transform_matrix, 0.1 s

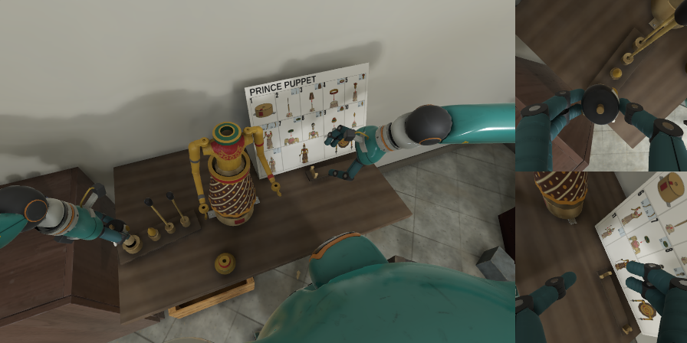R 443 -112 196, 39 42 -82, 92 -21 33, 64, tips 0 -41 141, 12 40 141, -12 40 141. L 362 450 134, 21 -16 -97, -62 -78 0, 43, tips 0 30 146, 12 -29 147, -12 -32 147. Base. Camera 87 169 709, 55 -13 -82, -18 -98 3
right matrix: 0.031 0.922 0.385 0.443 0.883 -0.206 0.423 -0.112 0.469 0.327 -0.820 0.196; gripper: 0.064; thumb: 0.000 -0.041 0.141; index: 0.012 0.040 0.141; middle: -0.012 0.040 0.141
left matrix: 0.757 -0.620 0.208 0.362 -0.599 -0.785 -0.159 0.450 0.262 -0.004 -0.965 0.134; gripper: 0.043; thumb: 0.000 0.030 0.146; index: 0.012 -0.029 0.147; middle: -0.012 -0.032 0.147
base: 0.000 0.000 0.000

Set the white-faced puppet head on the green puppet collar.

right middle: -0.012 0.040 0.142
left matrix: 0.757 -0.620 0.208 0.363 -0.599 -0.785 -0.159 0.450 0.262 -0.004 -0.965 0.136; gripper: 0.028; thumb: 0.000 0.013 0.141; index: 0.012 -0.014 0.143; middle: -0.012 -0.017 0.144
